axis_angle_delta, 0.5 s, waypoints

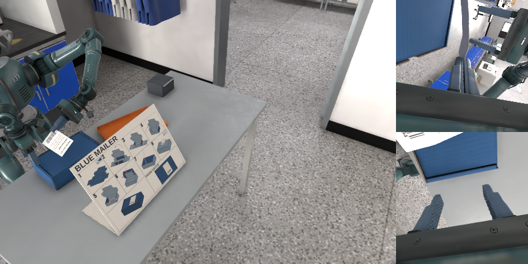R 498 -131 151, 0 0 -100, 100 1 0, 66. L 451 9 175, 2 -92 -40, 0 -40 92, 0. Base. Camera 1485 -365 964, -46 60 -66, 79 61 0

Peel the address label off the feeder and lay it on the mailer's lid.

right position: 0.1 2.8 -0.7; rotation: 0.08 -0.14 -0.99 0.3
left position: -0.2 -0.5 -2.8; rotation: 0.04 0.32 -0.95 1.5
base: 0.0 0.0 0.0
